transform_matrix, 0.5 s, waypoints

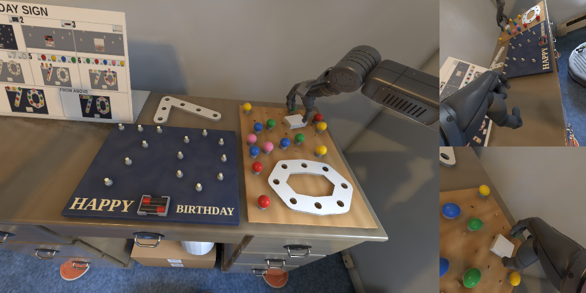R 615 -419 57, 1 -20 -98, 100 6 -1, 58, tips 15 11 124, 23 83 125, 7 83 125, -10 40 66, -22 39 60. L 546 336 154, 0 0 -100, -25 97 0, 31, tips 16 -15 107, 16 -79 107, 6 -44 74, -10 -40 66, -22 -39 59. Base. Head -15 33. Camera 224 -24 411, 62 -22 -75, -25 -97 7
right matrix: -0.065 0.998 0.006 0.615 0.977 0.064 -0.205 -0.419 -0.205 -0.008 -0.979 0.057; gripper: 0.058; thumb: 0.015 0.011 0.124; index: 0.023 0.083 0.125; middle: 0.007 0.083 0.125; ring: -0.010 0.040 0.066; little: -0.022 0.039 0.060
left matrix: -0.969 -0.245 -0.002 0.546 -0.245 0.969 0.001 0.336 0.002 0.002 -1.000 0.154; gripper: 0.031; thumb: 0.016 -0.015 0.107; index: 0.016 -0.079 0.107; middle: 0.006 -0.044 0.074; ring: -0.010 -0.040 0.066; little: -0.022 -0.039 0.059
base: 0.000 0.000 0.000
head: -0.264 0.570

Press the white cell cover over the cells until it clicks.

right matrix: -0.063 0.998 0.012 0.615 0.976 0.064 -0.207 -0.419 -0.207 -0.002 -0.978 0.048; thumb: 0.015 0.010 0.124; little: -0.021 0.039 0.060
left matrix: -0.969 -0.245 -0.002 0.546 -0.245 0.969 0.000 0.337 0.002 0.000 -1.000 0.154; thumb: 0.016 -0.016 0.107; middle: 0.006 -0.044 0.075; little: -0.021 -0.039 0.060
head: -0.263 0.568
